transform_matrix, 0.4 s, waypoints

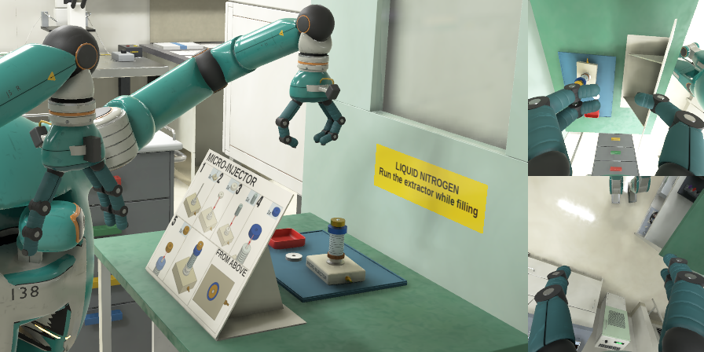R 354 -114 326, 0 0 -100, 0 100 0, 126, tips 0 -75 146, 12 74 147, -12 74 147. L 296 526 329, -1 -1 -100, -43 -90 1, 44, tips 0 33 133, 12 -28 130, -12 -28 130. Base. Camera 1189 -831 696, -57 78 -26, 80 60 3
right matrix: -1.000 -0.001 0.004 0.354 -0.001 1.000 0.001 -0.114 -0.004 0.001 -1.000 0.326; gripper: 0.126; thumb: 0.000 -0.075 0.146; index: 0.012 0.074 0.147; middle: -0.012 0.074 0.147
left matrix: 0.903 -0.429 -0.008 0.296 -0.429 -0.903 -0.007 0.526 -0.004 0.010 -1.000 0.329; gripper: 0.044; thumb: 0.000 0.033 0.133; index: 0.012 -0.028 0.130; middle: -0.012 -0.028 0.130
base: 0.000 0.000 0.000

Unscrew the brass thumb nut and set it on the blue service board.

right matrix: -1.000 -0.001 0.004 0.354 -0.001 1.000 0.000 -0.114 -0.004 0.000 -1.000 0.326
left matrix: 0.853 -0.521 -0.011 0.284 -0.522 -0.853 -0.001 0.614 -0.009 0.006 -1.000 0.281; gripper: 0.030; thumb: 0.000 0.027 0.128; index: 0.012 -0.025 0.129; middle: -0.012 -0.025 0.129
